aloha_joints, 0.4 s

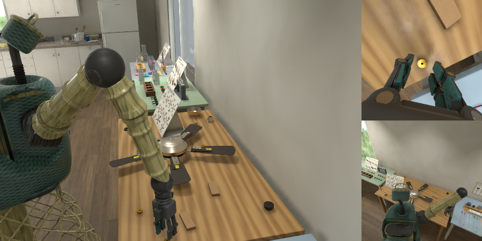R joints 159 47 -41 125 -71 -17 -9, 376 -625 826, 1 0 -100, 35 -94 0, 46. Torso joints 663. Base. Camera -87 -1488 1708, 50 78 -39, 83 -55 -4
[2.773, 0.828, -0.721, 2.183, -1.233, -0.292, -0.155, 0.41, 0.663, 0.000, 0.000, 0.000]

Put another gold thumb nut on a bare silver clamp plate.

[2.660, 0.837, -0.686, 2.157, -1.285, -0.219, -0.102, 0.41, 0.663, 0.000, 0.000, 0.000]
